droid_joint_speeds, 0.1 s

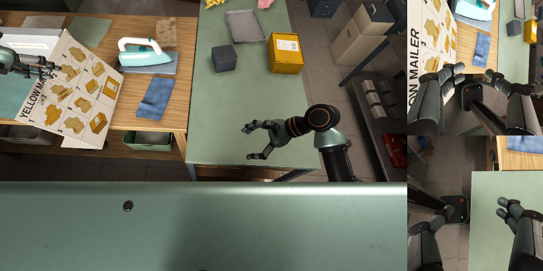R joints -11 24 122 64 -96 21, 346 -156 1037, -1 64 -77, 100 1 0, 79, tips 0 -49 145, 12 48 147, -12 48 147. L joints 19 62 79 91 -84 84, 541 497 1180, 39 -46 -80, -6 -88 48, 36, tips 0 27 146, 12 -26 147, -12 -26 147. Torso joints 889. Base. Head 0 66. Camera 112 4 1627, 41 0 -91, 0 -100 0

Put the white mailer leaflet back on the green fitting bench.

[0.01, -0.06, 0.02, -0.06, -0.05, 0.01, 0.37, 0.000, 0.000, 0.000, 0.000, 0.000, 0.000, 0.000, 0.000, 0.000, 0.01, 0.00, -0.05, 0.02, -0.01, -0.05, 0.71, 0.000, 0.000, 0.000, 0.000, 0.000, 0.000, 0.000, 0.000, 0.000, 0.000, 0.026, 0.231, 0.01, 0.00, 0.00]
